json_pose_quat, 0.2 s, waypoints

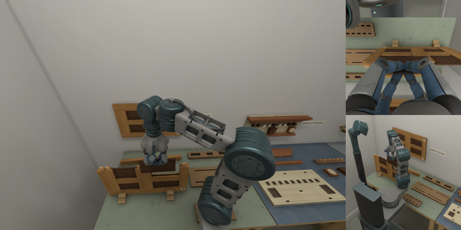R 365 210 345, 0 0 -100, 70 71 0, 7, tips 0 -12 157, 12 0 156, 0 15 157, -15 0 157. Base. Camera 30 158 781, 85 -5 -52, -5 -100 0
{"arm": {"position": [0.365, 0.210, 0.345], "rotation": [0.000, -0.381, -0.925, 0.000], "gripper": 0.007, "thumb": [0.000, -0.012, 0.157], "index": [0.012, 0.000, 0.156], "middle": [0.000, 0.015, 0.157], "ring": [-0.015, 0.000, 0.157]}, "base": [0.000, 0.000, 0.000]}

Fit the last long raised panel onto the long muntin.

{"arm": {"position": [0.391, 0.187, 0.381], "rotation": [0.000, -0.381, -0.925, 0.001], "gripper": 0.000, "thumb": [0.000, 0.024, 0.126], "index": [-0.035, 0.000, 0.106], "middle": [0.000, -0.036, 0.105], "ring": [0.036, 0.000, 0.105]}}
